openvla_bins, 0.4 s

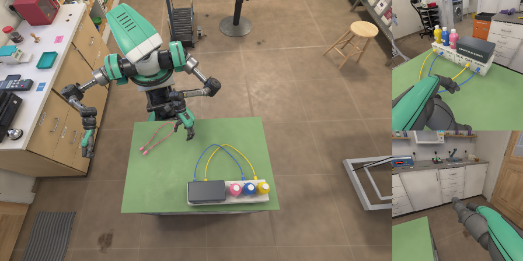R -522 118 992, 47 71 52, -64 68 -35, 0, tips 64 95 79, 23 80 105, 4 84 111, -13 79 106, -31 68 92. L -81 22 1046, -31 74 60, -83 -51 21, 75, tips 15 -4 125, 23 -92 126, 6 -96 125, -10 -40 66, -22 -39 60. Base. Camera 1120, -6 -45 -89

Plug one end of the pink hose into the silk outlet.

128 128 128 128 128 128 0 128 128 128 128 128 128 128 128 128 128 128 128 128 128 128 73 142 155 147 160 129 113 128 116 128 128 139 128 128 141 128 128 128 128 128 128 128 128 128 128
